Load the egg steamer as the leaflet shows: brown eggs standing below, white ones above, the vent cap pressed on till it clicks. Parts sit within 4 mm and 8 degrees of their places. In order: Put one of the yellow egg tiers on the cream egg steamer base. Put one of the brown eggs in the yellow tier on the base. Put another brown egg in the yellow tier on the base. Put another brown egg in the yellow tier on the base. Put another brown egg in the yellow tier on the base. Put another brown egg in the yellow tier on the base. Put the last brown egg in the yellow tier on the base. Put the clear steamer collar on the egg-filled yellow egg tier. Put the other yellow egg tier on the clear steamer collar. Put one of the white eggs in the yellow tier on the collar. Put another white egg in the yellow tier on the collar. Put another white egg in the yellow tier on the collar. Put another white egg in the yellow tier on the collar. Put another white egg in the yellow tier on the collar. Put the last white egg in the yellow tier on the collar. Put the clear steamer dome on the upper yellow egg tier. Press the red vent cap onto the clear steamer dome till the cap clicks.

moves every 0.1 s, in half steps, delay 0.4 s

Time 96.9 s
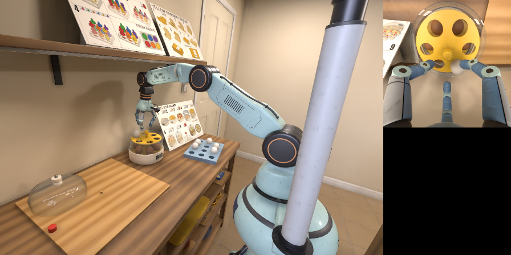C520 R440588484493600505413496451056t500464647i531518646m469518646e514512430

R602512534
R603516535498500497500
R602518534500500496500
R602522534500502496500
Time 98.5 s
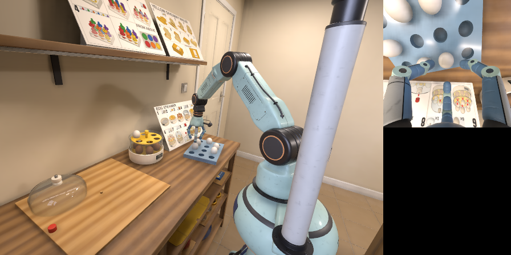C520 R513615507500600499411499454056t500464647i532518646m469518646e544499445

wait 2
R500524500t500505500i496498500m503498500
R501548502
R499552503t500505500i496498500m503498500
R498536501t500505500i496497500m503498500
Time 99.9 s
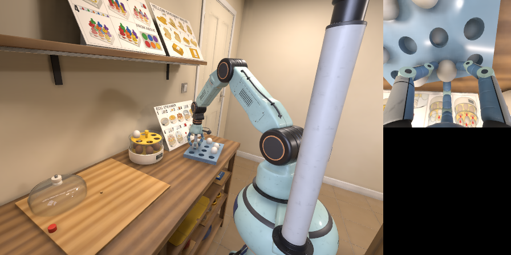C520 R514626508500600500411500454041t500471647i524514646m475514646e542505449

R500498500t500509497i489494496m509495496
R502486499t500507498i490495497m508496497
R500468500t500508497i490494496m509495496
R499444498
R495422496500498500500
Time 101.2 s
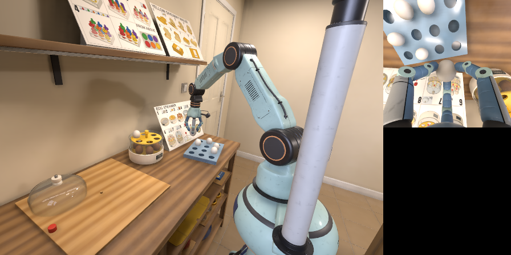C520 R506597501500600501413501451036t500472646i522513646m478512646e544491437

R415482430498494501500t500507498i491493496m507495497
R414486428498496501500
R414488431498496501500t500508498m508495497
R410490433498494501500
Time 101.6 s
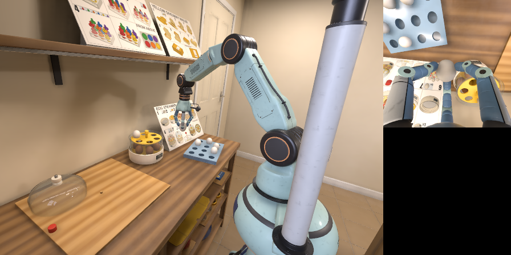C520 R490586487500600501415501448036t500472646i522513646m479512646e541486427

R408494437
R403498444500496500500
R399508461500494500500t500509497i490493495m509495496
R398518482498494501500t500510497i488492495m511494496
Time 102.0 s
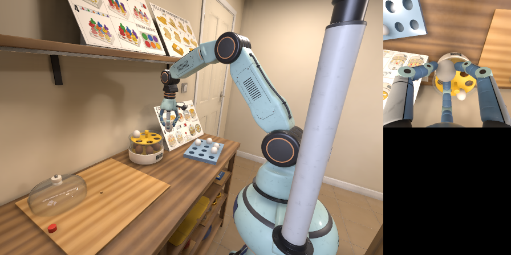C520 R471583472500600500417500444036t500471647i522512646m478512646e534487420

R408532511498496501500t500511496i487491494m512493495
R424544532499496503500
R450548530
R475542517
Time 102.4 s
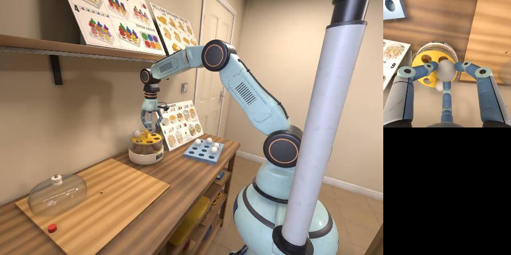C520 R449584461501600500419501441036t500471647i522512646m478512646e522494418

R492524507
hold
hold
hold
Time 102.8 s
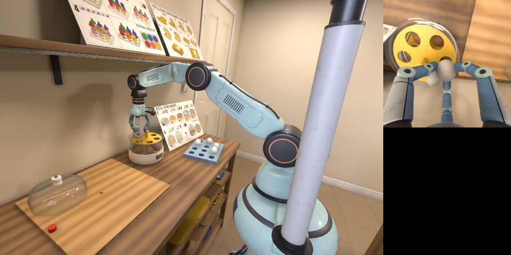C520 R435593466501600500421500439036t500471647i522512646m479512646e509512423

hold
R498516501
R498530501
R498530501
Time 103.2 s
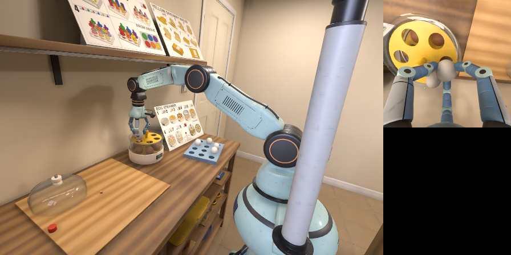C520 R435595467500600500420500439036t500471647i522512646m479512646e508515424

R500520500t500510497i490491495m509494496
Rt500508497i492493496m507495497
R500502500
hold
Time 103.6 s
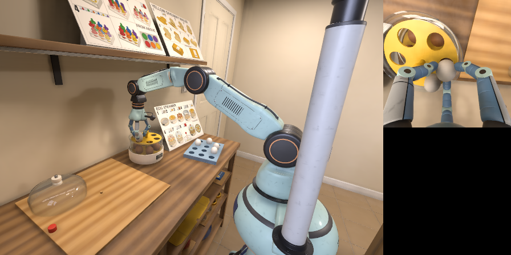C520 R434599467500600500420500439036t500471647i522512646m479512646e508516424

hold
R501502502t500506498i494495497m505496498
Rt500502499i498498499m502499499
R500500500t500499500i501500500m499501500
R500496500t500497500i503501500m497502500
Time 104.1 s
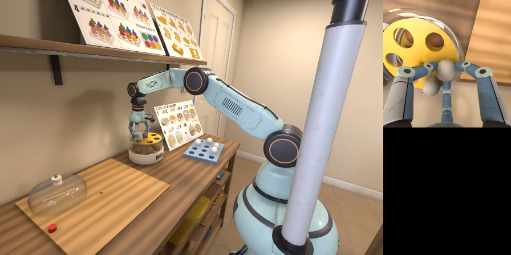C520 R434601467500600500420500439036t500471646i522512646m479511646e507517424

R500484500t500495500i504502500m496502500
R503468501t500492500i509506500m492505500
R513452506t500496500i507505500
R527442517
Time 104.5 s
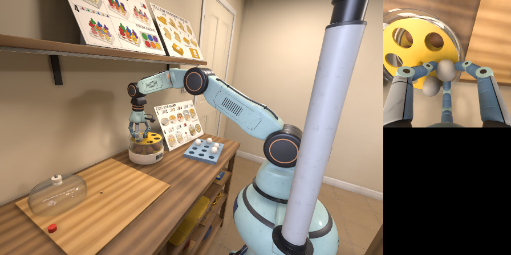C520 R434601467500600500420500439039t500469647i523513646m477512646e507517424

R553452533501500502500
R580470550
R592486559501500502500
R595496559501500502500
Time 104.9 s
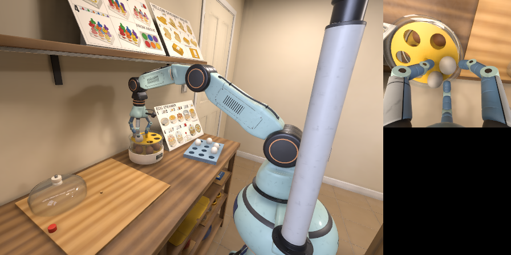C520 R436593468500600500420500439055t500463647i531517646m470517646e509514424

R591504557503500501500
R588510556503500501500
R591512557501500502500
R592512559502500503500
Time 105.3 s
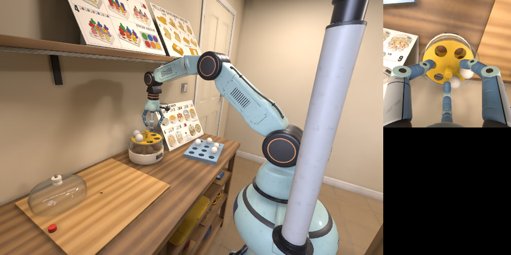C520 R453587479498600501420499439057t500463647i532518646m469517646e519502426

R592512559
R592512559503500501500
R592514559503500501500
R594514558503500501500
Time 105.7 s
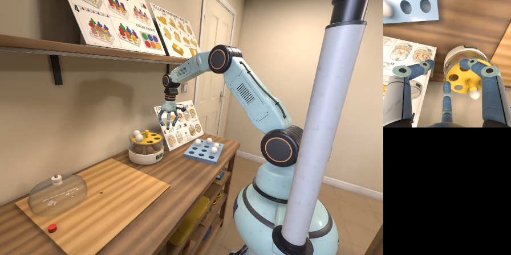C520 R473589492496600502421498439057t500463647i532518646m469518646e530496430

R591520557504500502500
R588528556
R584542554501500502500
R577554549501500502500
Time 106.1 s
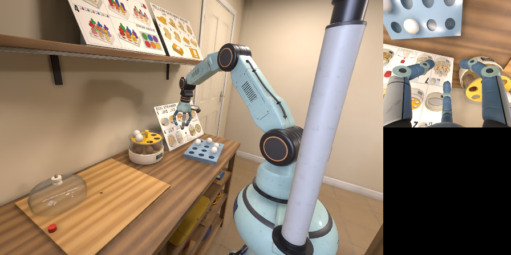C520 R493592505494600503421497439057t500463647i532518646m469518646e539493435

R562568540504500502500
R543574528
R524564516
R511548507
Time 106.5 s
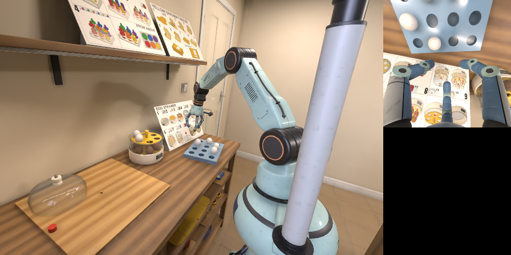C520 R512600517492600504421496439057t500463647i532518646m469518646e547495442

R504528502
hold
R499500498
hold
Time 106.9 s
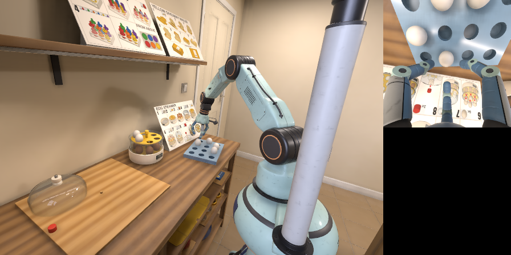C520 R520614522491599505421496439057t500463647i532518646m469518646e550502450

hold
hold
R498524501t500505500i496498500m504498500
R494548501
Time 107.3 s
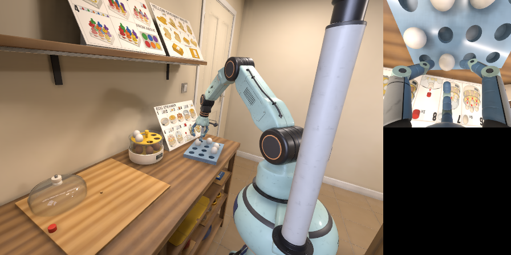C520 R520616522491599506421496439057t500463647i532518646m469518646e550503451

R494550501t500505500i496498500
R497536502t500505500i496498500m504498500
R498520501t500505500i496498500
Rt500505500i496498500m503498500
R500500500t500499500i496498500m503498500
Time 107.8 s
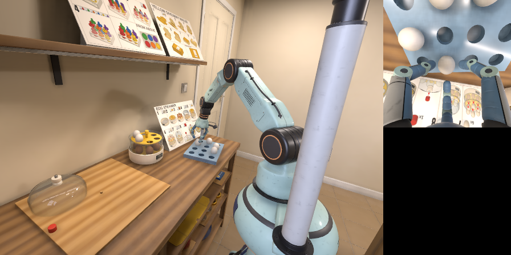C520 R520621522491599506421496439050t500467647i529517646m471516646e549506453

Ri496498500m503498500
Ri496498500m504498500
Ri496498500m499501500
Rt500502499i498499499m502499499
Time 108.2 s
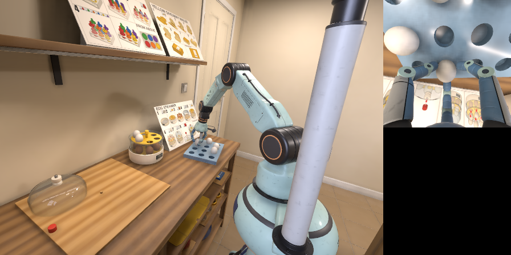C520 R519626522491599506421496439041t500471647i525514646m475514646e548509455

Rt500507498i493496497m507496497
R500498500m508496497
R500486500t500507498i492495496m509495497
R500470500t500507498i491495496m509495497
R497448499
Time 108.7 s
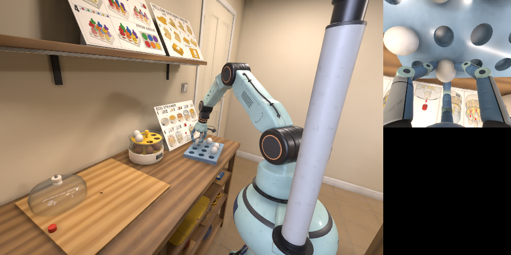C520 R519626522491599506421496439039t500470647i521513647m476513646e548509455

R490432495500502500500
R468418489
R446418481498504501500
R428432474498504501500t500508497i490494496m510495496
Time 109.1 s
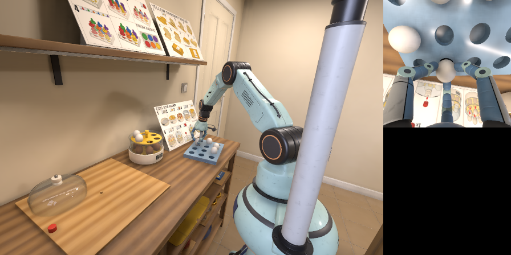C520 R519623522491599506421496439036t500472646i521512646m478513646e548507454

R416446469500504500500t500509497i489493495m512494495
R405458467500504500500t500510496i487493494m513493494
R401468464
R404478465498504501500m513493495
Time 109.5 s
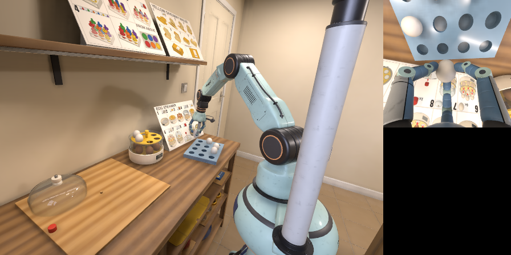C520 R513607520490599506420496440036t500472646i521512646m478513646e547500447

R401482464t500510497
R399484465500504500500
R399484465500504500500
R398484464
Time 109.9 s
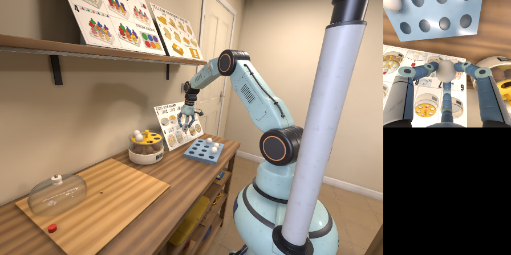C520 R493597513491599506418496442035t500472646i520512646m478513646e540498441

R401484464499504503500
R401488464
R401492464500504500500
R405498467
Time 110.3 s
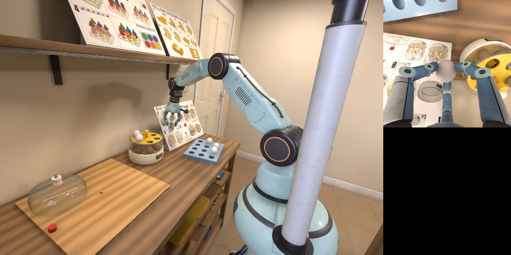C520 R471593505492599506416497445035t500472646i520512646m478513646e530503438

R414506470501502502500
R443520479
R468526489
R486518497
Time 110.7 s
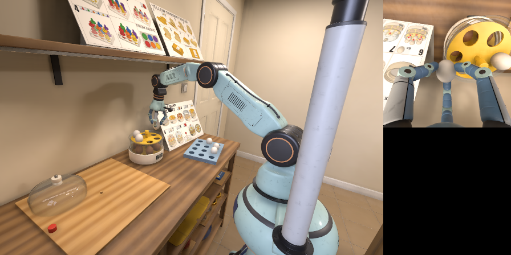C520 R449590497492599507415496448035t500472646i520512646m478513646e518513436

hold
hold
R500498500
hold
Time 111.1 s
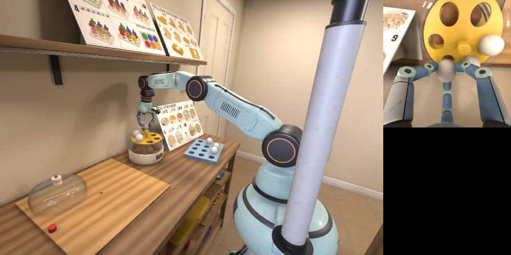C520 R436594492492599507414497449035t500472646i520512646m478513646e510526435

R500500500
hold
hold
R499516498507502500500
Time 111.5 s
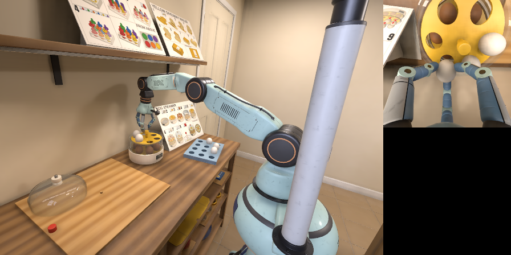C520 R435595492491599507414496448035t500472646i520512646m478513646e510526435

R498532497514502501500
R498528497512500500500
R499518498
R500508500t500508497i489494495m511494495
Rt500506498i491496497m509495497
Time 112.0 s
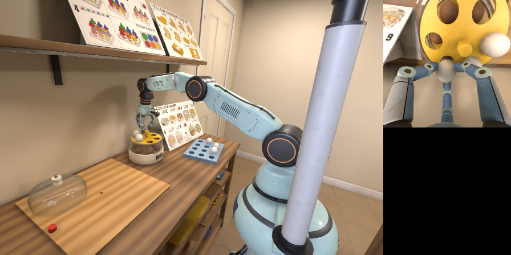C520 R435597492491599511414498449035t500472646i520512646m478513646e510525434

hold
hold
R500502500t500503499i496497498m505497498
Rt500499500i500499500m501500500
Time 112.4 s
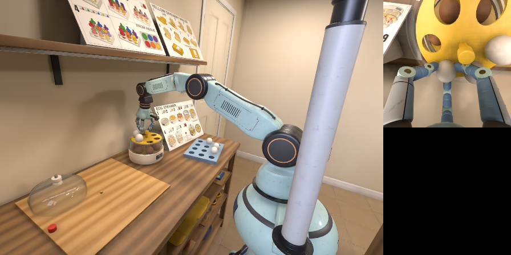C520 R435601492491599514414500449035t500472646i521512646m478513646e510523432

Rt500498500i502501500m498501500
R500496500t500496500i503502500m496502500
R501484502t500492500i509506500m492504500
R503468501t500494500i509505500
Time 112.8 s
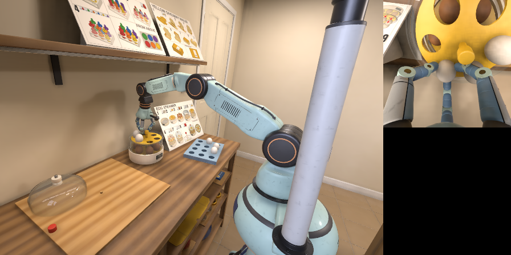C520 R435601492491599514414500449037t500472646i521513646m478513646e510523432

R510450501m495503500
R523438500i503501500
R555442502497500499500
R586456504496500498500
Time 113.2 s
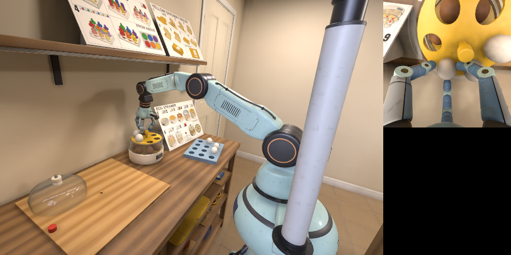C520 R435598492491599514414500449049t500465646i527516647m472516646e510522432

R604474505496500498500
R608490505495500496500
R606500506495502496500
R609506506495502496500
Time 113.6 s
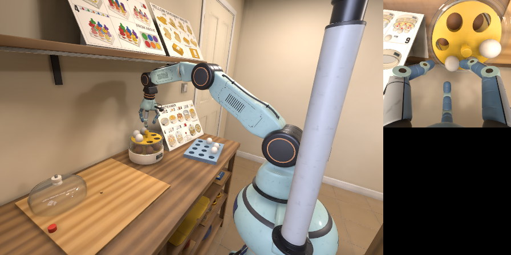C520 R443587492491599513414499449056t500464646i531518647m469518646e515512431

R606508506495500496500
R608510505495500496500
R610510503495500496500
R606510506
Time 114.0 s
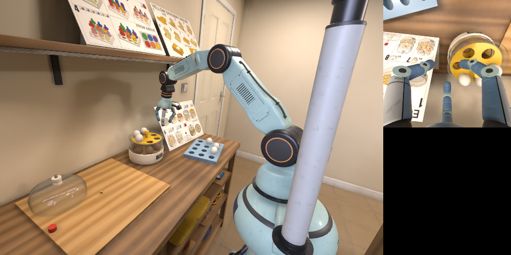C520 R467585493493599511414499449056t500464646i532518647m469518646e529495429

R606510506497502495500
R608510505495502496500
R606512506495500496500
R605516507497500495500
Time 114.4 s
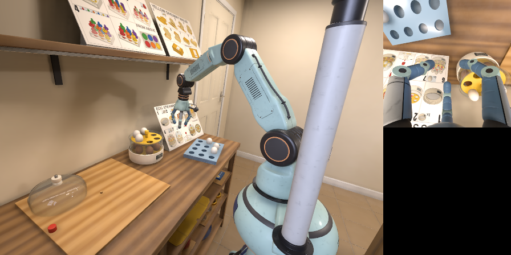C520 R491587494494600508414499449056t500464646i532518647m469518646e540487427

R602524506497500495500
R601534504495502496500
R591550503495502496500
R579564503
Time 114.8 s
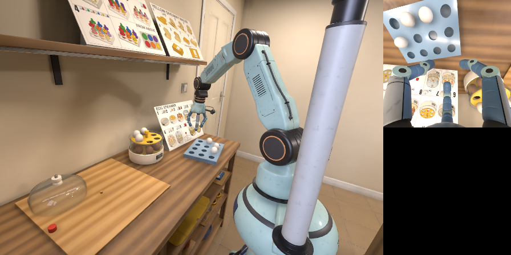C520 R515589495496600505413499450056t500464646i532518647m469518646e550481426

R561576505498500497500
R542580503498500497500
R522568501498500497500
R510550501
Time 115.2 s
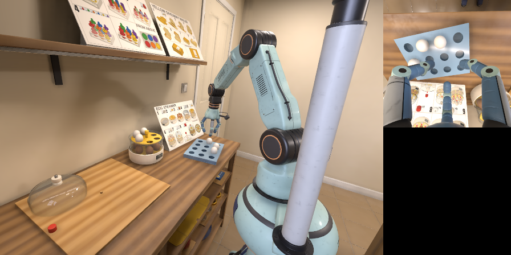C520 R535598496498600502413499451056t500464646i532518647m469518646e557481429

R503526501
hold
R499500498
hold
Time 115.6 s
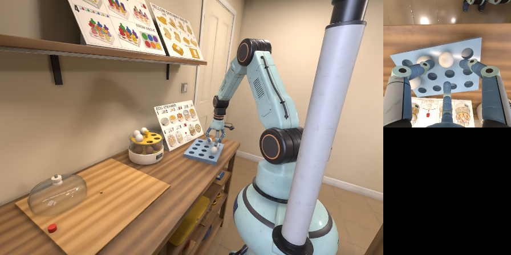C520 R543614497500600500413500450056t500464646i532518647m469518646e558487438

hold
hold
R500524500t500504500i496498500m504498500
R498548501
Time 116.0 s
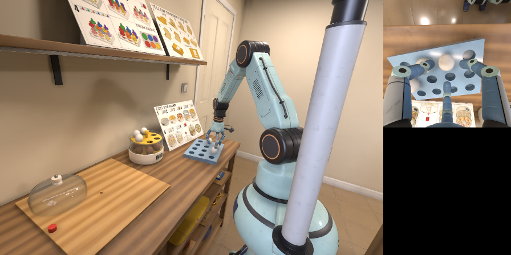C520 R544616497500600500413500451056t500464646i532518647m469518646e558488440

R498550501t500504500i496498500m504498500
R498536501t500504500i496498500m504497500
R500520500t500504500i496498500m504497500
Rt500504500i496498500m504497500
Rt500499500i496498500m504498500
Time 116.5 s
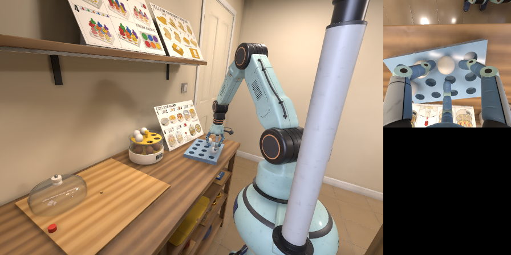C520 R544621497500600500413500450051t500467646i529517647m471517646e557491443

Ri496498500m504498500
Ri496497500m504498500
Rt500503500i497498499m503499499
Rt500508498i492496496m508496496
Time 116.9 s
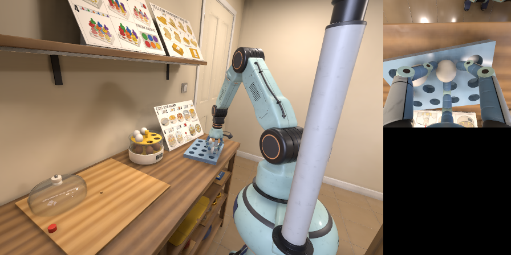C520 R543626497500600500413500450041t500470646i525514647m476514646e556494445

Rt500511497i487493494m513493494
Rt500511496i486492494m513492494
R500488500i487492494m513493494
R500470500
R496448498500502500500
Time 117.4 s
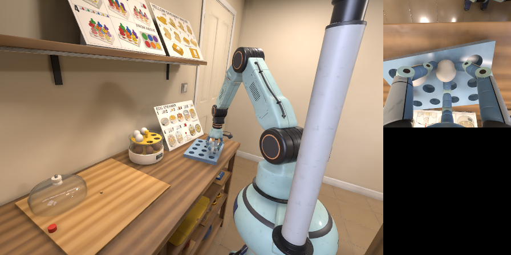C520 R543626497500600500413500450037t500470647i522513647m478512646e556494445

R490434495
R470422490
R450420483500502500500
R430432477498504501500
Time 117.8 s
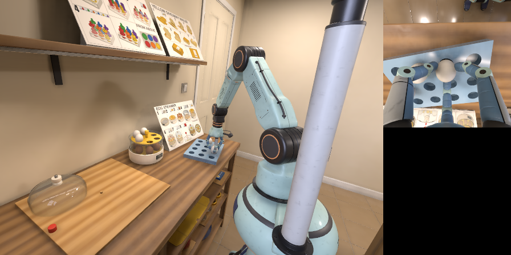C520 R543623497500600500413500450036t500471646i521513646m479512646e556492444

R416446474498504501500
R409460473
R403470472498504501500
R399478468498504501500
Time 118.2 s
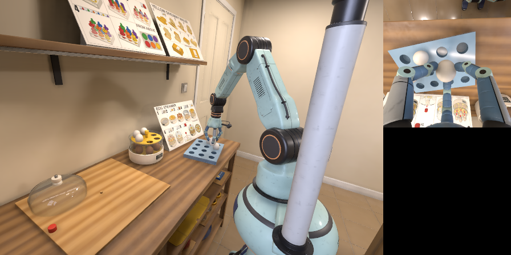C520 R537607495500600501412501452036t500471646i521513646m479512646e556484434

R399482468500504500500
R401486469
R401486469498502501500
R400486470499504503500
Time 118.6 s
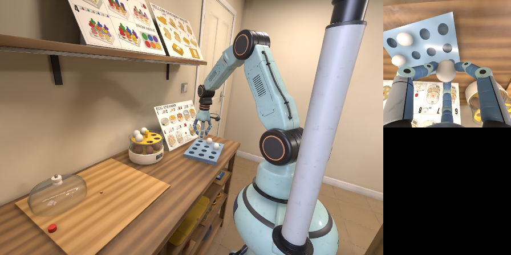C520 R518598489500600500411500454036t500471646i521513646m479512646e550482427

R400486470499504503500
R399486468
R399488468498504501500
R402490470
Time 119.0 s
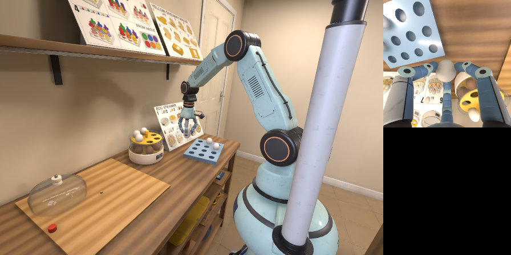C520 R496594482501600500410501456036t500471646i521513646m479512646e542484424

R401492469501502502500
R410500471501504502500m513494495
R416508474
R442520481
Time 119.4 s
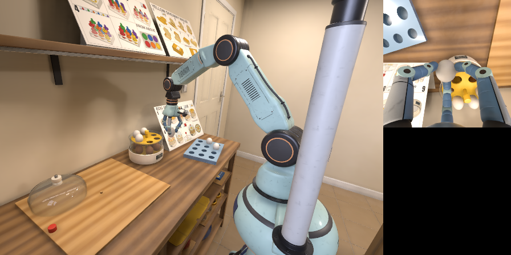C520 R474591475501600500409501459036t500471646i521513646m479512646e532489423

R466526490
R488518496
hold
R500500500
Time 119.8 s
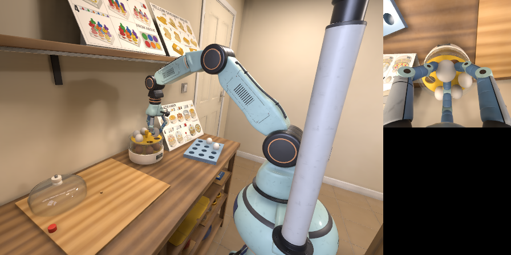C520 R454591468501600500408501461036t500471646i521513646m479512646e521498422

hold
hold
hold
R498516501
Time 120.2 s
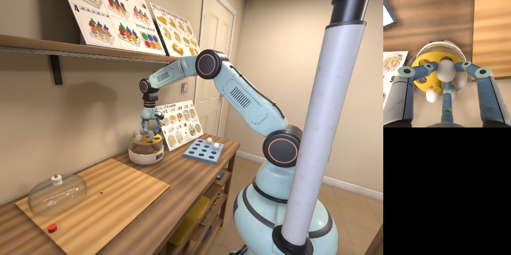C520 R449595467500600500408501461036t500471646i521513646m479512646e518501422

R498532501
R498530501
R498518501
R500510500
hold
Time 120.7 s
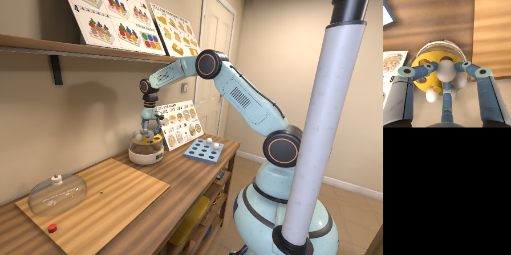C520 R449596467500600500408500461036t500471646i521513646m479512646e517502422

hold
hold
Rt500505499i494496498m506497498
R500502500t500501500i499500500m501500500
